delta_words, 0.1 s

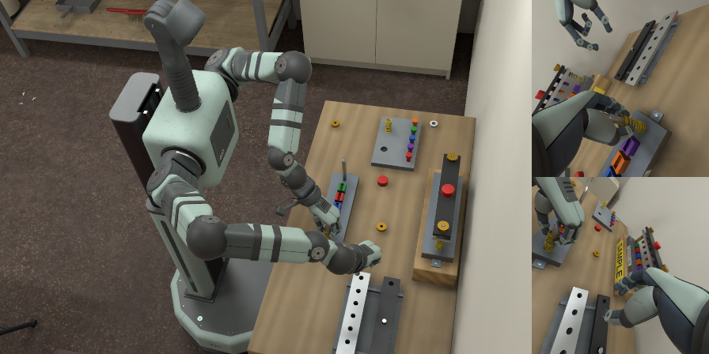R 79 1303 719, 0 100 0, 72 0 70, 36, tips 13 15 105, 20 63 105, 5 64 106, -9 34 55. L -5 1378 874, 0 100 0, -85 0 52, 14, tips 13 -26 104, 20 -53 105, 5 -53 105, -8 -36 48. Base. Camera 1461, -10 78 61, 99 13 0

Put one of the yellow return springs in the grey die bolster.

R right 0 close 1t500500500i500500500m500500500r500500500 L down 1 close 14t501494499i499504499m500504499r500500499 B500500500
